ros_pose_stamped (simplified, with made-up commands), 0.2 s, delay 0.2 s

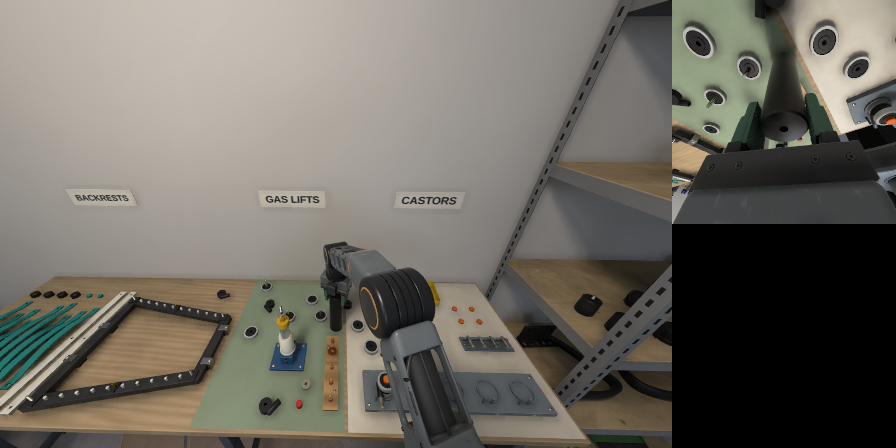R 590 179 157, 0 0 -100, -38 -92 -1, 50. Base. Camera 31 168 766, 87 2 -49, 2 -100 0
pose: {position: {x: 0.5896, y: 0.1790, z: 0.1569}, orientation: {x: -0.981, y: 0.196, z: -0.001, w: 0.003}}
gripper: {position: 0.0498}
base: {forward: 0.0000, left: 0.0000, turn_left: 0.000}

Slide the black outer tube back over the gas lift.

pose: {position: {x: 0.5896, y: 0.1796, z: 0.1713}, orientation: {x: -0.981, y: 0.196, z: -0.001, w: 0.002}}
gripper: {position: 0.0398}
